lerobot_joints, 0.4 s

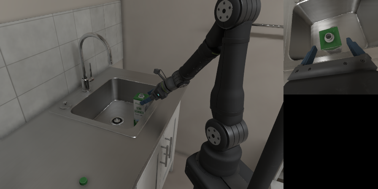R joints -5 14 127 94 30 56, 439 148 222, 53 55 -65, 72 -69 0, 99. Camera -414 509 783, 80 -32 -50, -36 -93 0
{"j1.pos": -4.7, "j2.pos": 14.0, "j3.pos": 126.8, "j4.pos": 94.1, "j5.pos": 30.5, "j6.pos": 55.6, "grip.pos": 90}

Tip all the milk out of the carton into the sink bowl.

{"j1.pos": -8.3, "j2.pos": 21.7, "j3.pos": 124.4, "j4.pos": 106.7, "j5.pos": 29.4, "j6.pos": 44.4, "grip.pos": 82}
